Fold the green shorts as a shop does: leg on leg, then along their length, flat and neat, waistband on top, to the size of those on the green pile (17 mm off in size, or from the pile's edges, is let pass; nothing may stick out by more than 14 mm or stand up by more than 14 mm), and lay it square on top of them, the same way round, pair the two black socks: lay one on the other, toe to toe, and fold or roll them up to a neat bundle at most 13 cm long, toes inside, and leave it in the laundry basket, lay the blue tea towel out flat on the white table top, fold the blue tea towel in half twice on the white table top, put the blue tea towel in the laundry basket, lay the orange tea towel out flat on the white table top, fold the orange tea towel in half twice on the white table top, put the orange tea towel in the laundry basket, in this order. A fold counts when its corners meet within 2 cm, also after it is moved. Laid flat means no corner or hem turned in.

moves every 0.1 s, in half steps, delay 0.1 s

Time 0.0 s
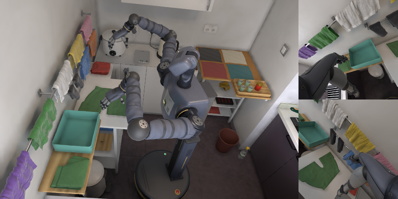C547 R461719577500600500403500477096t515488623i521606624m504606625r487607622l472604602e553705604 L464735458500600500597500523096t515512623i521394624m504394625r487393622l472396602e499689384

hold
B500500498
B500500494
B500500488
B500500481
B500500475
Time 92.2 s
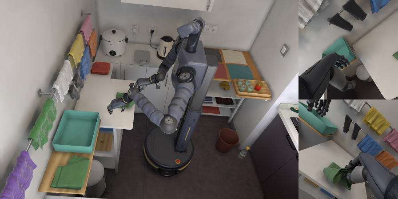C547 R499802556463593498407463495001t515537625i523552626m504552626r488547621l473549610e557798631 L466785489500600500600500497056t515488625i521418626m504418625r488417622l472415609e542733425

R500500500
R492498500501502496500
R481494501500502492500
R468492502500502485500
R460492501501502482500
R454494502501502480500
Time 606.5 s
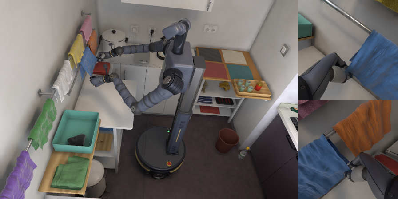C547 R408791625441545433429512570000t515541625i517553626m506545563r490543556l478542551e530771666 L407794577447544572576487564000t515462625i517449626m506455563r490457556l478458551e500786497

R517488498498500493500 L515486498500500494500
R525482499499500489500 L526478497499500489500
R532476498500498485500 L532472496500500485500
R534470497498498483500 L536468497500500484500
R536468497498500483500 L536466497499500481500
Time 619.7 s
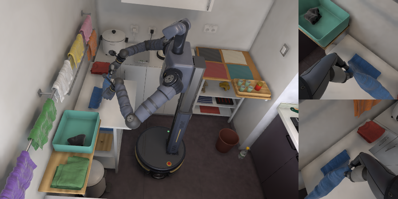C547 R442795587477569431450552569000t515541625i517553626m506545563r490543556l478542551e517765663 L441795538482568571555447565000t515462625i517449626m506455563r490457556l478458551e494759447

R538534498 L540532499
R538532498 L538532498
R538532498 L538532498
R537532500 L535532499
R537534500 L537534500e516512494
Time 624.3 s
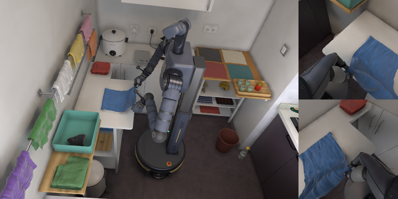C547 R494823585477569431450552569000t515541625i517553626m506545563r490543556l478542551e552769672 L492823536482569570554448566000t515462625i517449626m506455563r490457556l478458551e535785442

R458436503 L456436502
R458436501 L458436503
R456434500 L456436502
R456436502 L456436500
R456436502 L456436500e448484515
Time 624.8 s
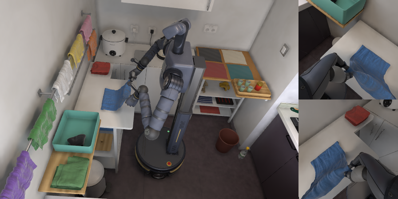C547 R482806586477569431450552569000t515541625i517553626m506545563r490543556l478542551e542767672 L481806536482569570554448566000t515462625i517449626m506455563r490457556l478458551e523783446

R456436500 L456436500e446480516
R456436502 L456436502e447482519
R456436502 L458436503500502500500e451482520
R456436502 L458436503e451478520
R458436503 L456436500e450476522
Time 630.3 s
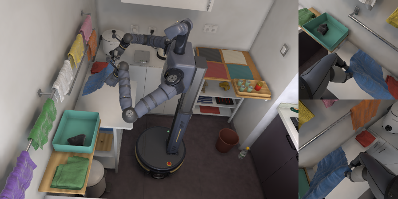C547 R449767587477569431450552569000t515541625i517553626m506545563r490543556l478542551e510755664 L447767537481569570555448565000t515462625i517449626m506455563r490457556l478458551e488752449

R642722496 L643722492e617594460
R688676494501500502500 L687674491e617576468
R674646492 L672646493e605560481
R601592495 L601594497499500502500e564536493
R525542499 L525542499
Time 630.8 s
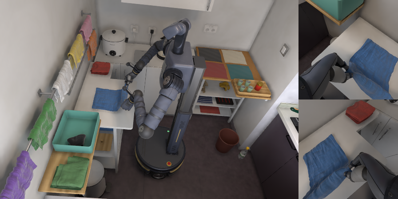C547 R480823586477569431450552569000t515541625i517553626m506545563r490543556l478542551e543771670 L478823536482569571555447565000t515462625i517449626m506455563r490457556l478458551e517776441

hold
hold
hold
hold
R504498499 L504498499
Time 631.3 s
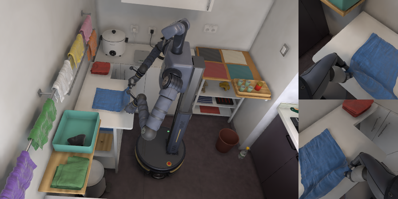C547 R483828586478569431450552569000t515541625i517553626m506545563r490543556l478542551e546772670 L481828536482569570555448565000t515462625i517449626m506455563r490457556l478458551e520778441

R500498500 L501498498
R502498501 L501498498
hold
hold
hold
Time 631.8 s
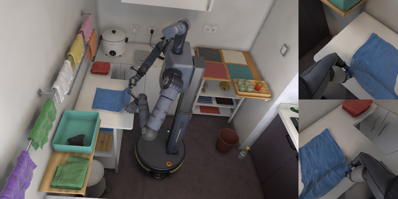C547 R484828586478569431450552569000t515541625i517553626m506545563r490543556l478542551e547771670 L482828536482569570555448565000t515462625i517449626m506455563r490457556l478458551e520778441

hold
hold
R506512500 L508510500e518510503
R516522500 L518522501e534520503
R522526502 L522526502e542524505
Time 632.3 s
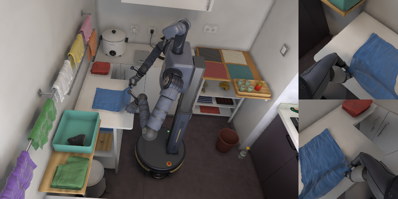C547 R484828586478569431450552569000t515541625i517553626m506545563r490543556l478542551e547771670 L483828536482569570555448565000t515462625i517449626m506455563r490457556l478458551e522778441

R522524502498500501500 L520524501e542522505
R520526501 L519526499e534516503
R516526500 L517524498e523508500
R510516501 L513516499e511504499
hold
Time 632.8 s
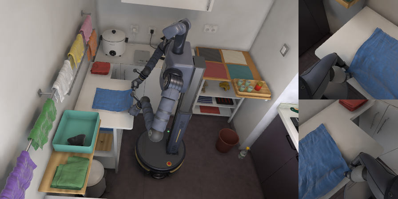C547 R490835586477568431450553568000t515541625i517553626m506545563r490543556l478542551e552772670 L488835536482569570555448565000t515462625i517449626m506455563r490457556l478458551e531783442

hold
hold
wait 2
R496500499 L496500501
R494502500 L494502500
hold
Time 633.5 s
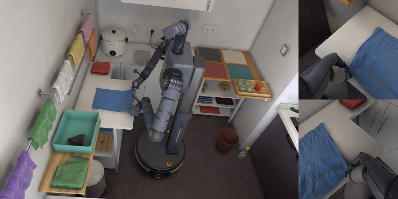C547 R490836586477568431450553568000t515541625i517553626m506545563r490543556l478542551e552772670 L489836536482569570555448565000t515462625i517449626m506455563r490457556l478458551e531783442

R498502499
L500500500
hold
hold
R504498501t502516493i502484493m500500502r500499502l500499501 L502498499502500501500t502481492i502515493m500500502r500501502l501501501
R508496502t500500498i499500498m500500506r500496504l501499503 L505496497t501497497i500499499m500501507r500503504l501502505
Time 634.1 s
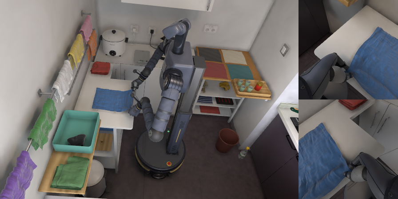C547 R489836586477568431450553568000t515541625i517553626m506545563r490543556l478542551e551773670 L488836536482569570555448565000t515462625i517449626m506455563r490457556l478458551e531783442

R508496502t500488499i498515500m500499510r500498508l501498507 L505498497t501509499i498483501m500500508r500502508l500501505
R503498503t501485500i499516500r500499505 L503500497t500512500i498483500m500500506r500501505l500501503
R502500507t501486501i499513500m500499505r500500503 L502500492t500512501i498486500l500500502
R503500513t500494501i499504500m500500502r500500502l500500502 L503500488t500506500i500496499m500500502r500500502l500500502
R506500522r500500502l500500502 L503500480t500501500m500500502l500500502
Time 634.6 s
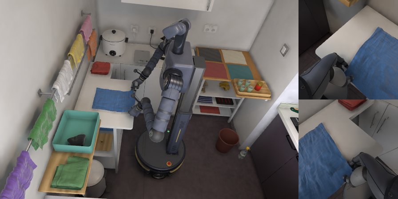C547 R491836587477568431450553568013t515527624i515568626m506544573r490540563l479539558e552772671 L489836535482568571555447565013t515472625i515433625m506456571r490460563l478460556e532782441

R507498529i500499500r500500502 L504498470r500500502
R507498535 L502496461r500500502
R506494539r500500501 L503496459m500501501l501500501
R506488539 L502490461e503464466
R507480535 L503480466l500501501
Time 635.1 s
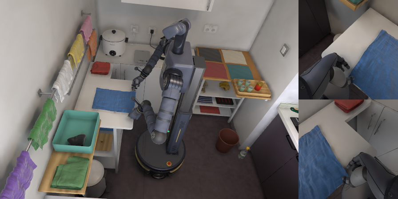C547 R492835595477568431450553568015t515526625i515568626m506544574r490540566l479539560e555764676 L490835527482568571555447565015t515474625i516433625m506456573r490460566l478460558e535777434

R507472527 L503470474l500501501
R506464516 L505464483
R504474507 L503474490
hold
hold
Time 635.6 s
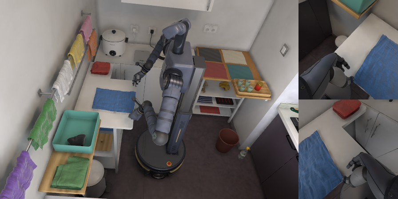C547 R494828601477568431450553568015t515526625i515568626m506544574r490540566l479539560e556754681 L491829520482568571555447565014t515474625i516433625m506457574r490460566l479461560e535769428

R498500499 L499500502
R500500500502498501500t500497500i500503500 Lt500504500i499496501
R501500496505496504500t500489500i500511500 L501500502497502503500t500511500i499489501
R502498494507492506500 L503500505494508507500i500490500
R503498490511486511500 L506498510489514511500
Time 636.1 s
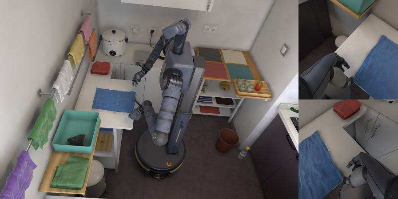C547 R494828601478569431448551569021t515522625i515572626m506544574r490540566l479539560e556755681 L491828521482569570556448565021t515478625i515428626m506457574r490460566l479461560e535770428

R503498488517482515500i500502500 L505498514486518515500
R504500487518480517500 L505498514485520519500
R504500487518480517500 L505500514482520520500
R504500487520478518500 L505500514482522520500
R504500487520478518500 L506500514482522520500
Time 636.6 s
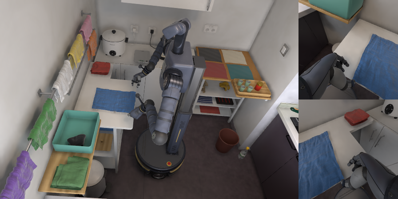C547 R494828599479576438432534565031t515515625i515579626m506544574r490540566l479539560e557758679 L492828524483575564572466560030t515484625i515422625m506457574r490460566l479461560e535773431

R504500487520478518500 L505500514482522520500e491510510
R504500487520478518500 L505500514482522520500
R503500488518478517500e497508495 L503500511482522520500
R503502490518478517500e497506497 L505502512482522520500
R503502490519478520500e501508496 L503502511482522520500
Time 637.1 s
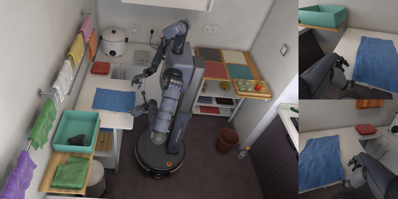C547 R495829595477582448416510553031t515515625i515579626m506544574r490540566l479539560e558762677 L493829527480582554588490547030t515484625i515422625m506457574r490460566l479461560e533776434

R503502488519478520500 L503502511483522518500
R503502488520478518500 L503502511483522518500
R503502490520478518500 L503502511482522520500
R502504492518478517500 L504502509482522520500
R502504492518478517500 L504504509482522520500
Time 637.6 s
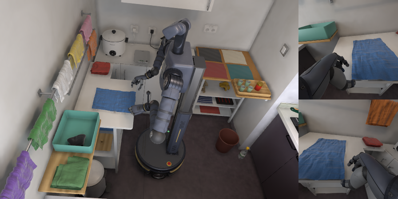C547 R496829593472587458407486534031t515515625i515579626m506544574r490540566l479539560e558764676 L494829529475586544595513528030t515484625i515422625m506457574r490460566l479461560e532778436

R502504492520478518500 L502504507482522520500
R502504492520478518500 L502504507482522520500
R500504492520478518500 L502504507482522520500e489498503
R502504492520478518500 L502504507484522520500
R502504494517478519500 L502506507485522519500
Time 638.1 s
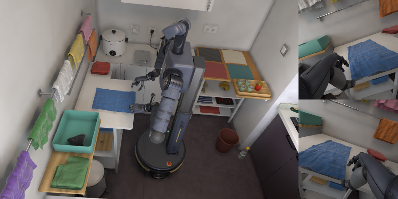C547 R496830592465588468406467510031t515515625i515579626m506544574r490540566l479539560e559765675 L494830531467588535594533504030t515484625i515422625m506457574r490460566l479461560e531778437

R502506494517478519500 L503506505483522518500
R501506496520478518500 L503506505482522520500
R501506496520478518500 L503506503482522520500
R502508499520478518500 L501506502482522520500
R502508499518478517500 L501506502483520518500
